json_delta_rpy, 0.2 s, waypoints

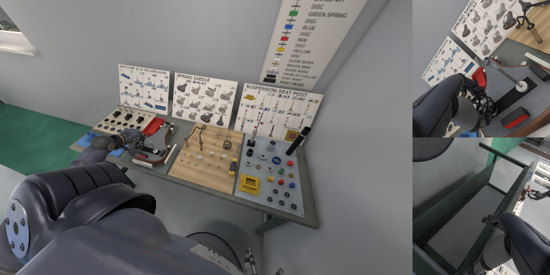R 229 -164 702, 95 -2 -30, -5 98 -22, 96, tips 15 -12 123, 21 106 124, 4 106 125, -13 107 122, -28 104 102. L 321 584 880, 17 23 -96, -95 -21 -22, 33, tips 15 -21 124, 23 -67 125, 6 -70 125, -10 -43 56, -22 -42 51. Head 32 49. Camera 117 41 1448, 56 35 -75, 52 -85 0

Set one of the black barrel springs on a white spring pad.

{"right": {"position": {"x": 0.3, "y": 0.1, "z": -0.1}, "thumb": {"thumb_x": -0.1, "thumb_y": 0.1, "thumb_z": 0.0}, "ring": {"ring_x": 0.0, "ring_y": -0.1, "ring_z": 0.0}}, "left": {"position": {"x": -0.1, "y": 0.0, "z": -1.1}, "rotation": {"roll": -0.1, "pitch": 0.0, "yaw": 0.0}, "grip": 0.18, "thumb": {"thumb_x": 0.0, "thumb_y": -4.0, "thumb_z": -1.0}, "index": {"index_x": 0.0, "index_y": 2.0, "index_z": -1.0}, "middle": {"middle_x": 0.0, "middle_y": 3.0, "middle_z": -1.0}, "ring": {"ring_x": -0.1, "ring_y": -0.3, "ring_z": -0.2}, "little": {"little_x": 0.6, "little_y": 0.8, "little_z": 0.6}}}
